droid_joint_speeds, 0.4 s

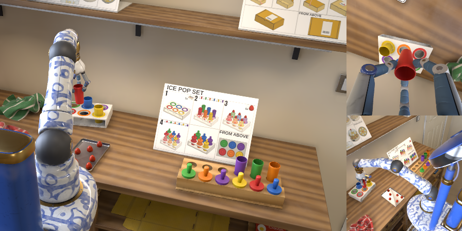R joints -19 49 6 55 -11 70 -56, 654 210 197, 15 -5 -99, 15 99 -3, 39, tips 0 -25 146, 26 15 146, -24 15 146. Torso joints 582. Base. Camera -799 -525 957, 86 17 -48, 23 -97 8

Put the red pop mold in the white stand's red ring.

[-0.21, 0.46, 0.01, -0.81, -0.03, 0.35, 0.05, 0.83, 0.000, 0.000, 0.000, 0.000, 0.000, 0.000, 0.000, 0.000, 0.000, 0.000, 0.000, 0.000, 0.000]
